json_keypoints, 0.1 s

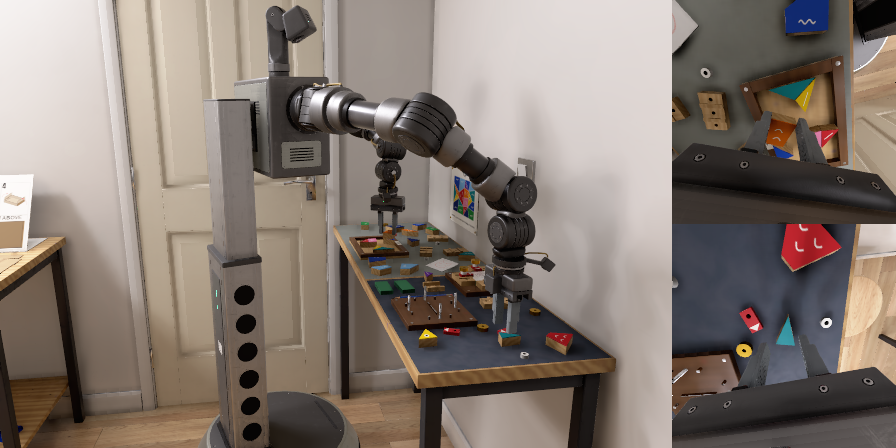R 301 -711 49, 0 0 -100, -17 -99 0, 41. L 425 -6 85, 1 0 -100, -69 72 -1, 35. Base. Camera -476 -1504 527, 41 88 -23, 90 -43 -1
{"right": {"points": [300.8, -711.3, 169.2, 306.1, -681.2, 49.2, 295.6, -741.4, 49.2]}, "left": {"points": [424.5, -6.1, 205.1, 406.3, 13.6, 85.0, 444.5, -25.9, 85.3]}, "base": [0.0, 0.0, 0.000]}

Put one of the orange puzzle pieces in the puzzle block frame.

{"right": {"points": [300.8, -711.5, 169.0, 306.2, -681.3, 49.0, 295.6, -741.6, 49.0]}, "left": {"points": [429.0, 12.0, 204.8, 409.6, 27.2, 84.7, 450.1, -2.8, 84.9]}}
